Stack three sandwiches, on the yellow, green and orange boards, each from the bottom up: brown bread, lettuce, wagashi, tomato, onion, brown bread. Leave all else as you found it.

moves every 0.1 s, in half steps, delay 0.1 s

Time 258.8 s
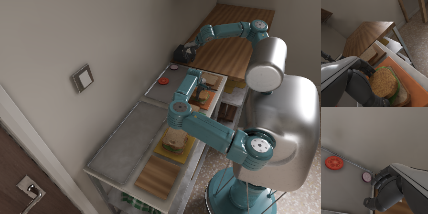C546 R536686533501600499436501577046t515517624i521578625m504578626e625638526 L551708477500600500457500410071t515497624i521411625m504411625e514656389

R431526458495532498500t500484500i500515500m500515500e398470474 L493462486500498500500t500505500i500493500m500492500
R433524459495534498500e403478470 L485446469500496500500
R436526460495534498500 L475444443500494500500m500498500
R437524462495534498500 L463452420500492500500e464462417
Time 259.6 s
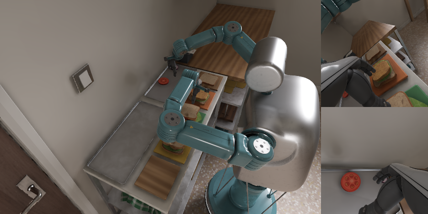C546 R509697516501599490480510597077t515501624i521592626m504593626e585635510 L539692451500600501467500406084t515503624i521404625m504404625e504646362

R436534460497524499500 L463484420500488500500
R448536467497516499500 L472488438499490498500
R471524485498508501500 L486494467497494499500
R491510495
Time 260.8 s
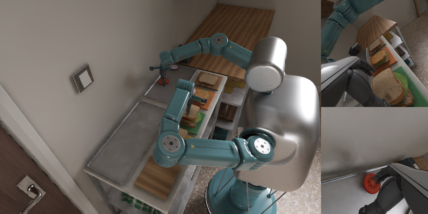C546 R498709509501599488493512599077t515501624i521592626m504593626e571644500 L529687429500600500477500403084t515503624i521404625m504404625e503646337

R512518510500506500500 L458482405500486500500
R524506517500510500500 L457480403500484500500
R537502526500516500500 L455480404500484500500
R547502533500522500500 L455482404497484499500
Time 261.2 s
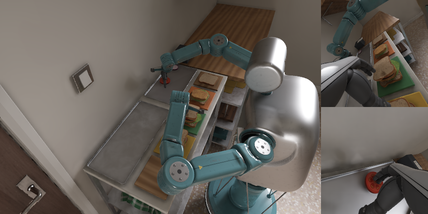C546 R502711512500599488500512599077t515501624i521592626m504592626e573645503 L520683409500600501488501401084t515503624i521404625m504404625e509648315

R554502538499524498500m499501500 L455482404497482499500
R555502540497524499500 L455482404498482501500
R555502540497524499500 L455482404498482501500
R553502541500524500500 L455480404498480501500
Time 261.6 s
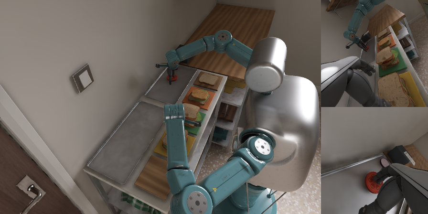C546 R513711520498599488517512598077t515501624i521592626m504592625e581643510 L510680389500600501500501400084t515503624i521404625m504404625e520652297

R554502543500524500500m500502500 L454480405499480498500
R556502542499526498500e536492525 L454480405500482500500
R554502543499526498500i500501500 L455482404498484501500
R551502540500522500500 L455482404498484501500
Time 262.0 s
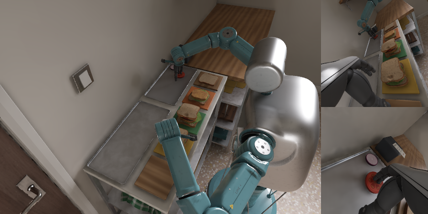C546 R524711528496599489534512593077t515501624i521593626m504593625e588642515 L501676369500600501514501401084t515503624i521404625m504404625e531656286

R543502534498518501500 L455482404497486499500
R533500526498514501500m500501500 L456482406497486499500
R518496514499508498500 L461484415500490500500
R508490507 L466486430500492500500
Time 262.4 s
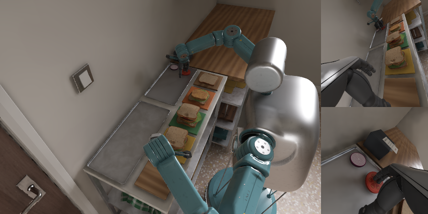C546 R531711534495599489543512589078t515501624i521593626m504593625e594642518 L492672349500600501523501403084t515503624i521404625m504404625e538658281

R509490518507500496500 L480492459
R516496537513500494500m500499500
R521502543514500493500 L500500500
R520504541513500494500
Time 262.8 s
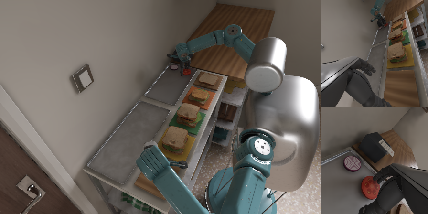C546 R534710540498600496544504590078t515501624i521593626m504593625e595642519 L490671344500600500525500403084t515503624i521404625m504404625e539658280

R512502525509500496500
R504500509
hold
hold
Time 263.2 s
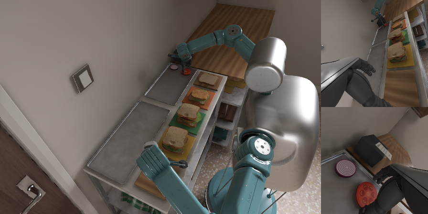C546 R536710544500600500544500590077t515501624i521593626m504593625e595642519 L490671344500600500525500403084t515503624i521404625m504404625e539658280

R500508500i500499500
R501516502
R501518502498500501500
R501516502
R501514502e504512505
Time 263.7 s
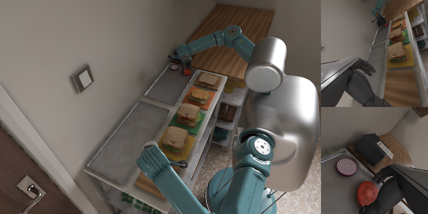C546 R536713544500600499544501590077t515501624i521592626m504593625e595643520 L490671344500600500525500403084t515503624i521404625m504404625e539658280

R500512500e504514505
R500506500e502512504
hold
hold
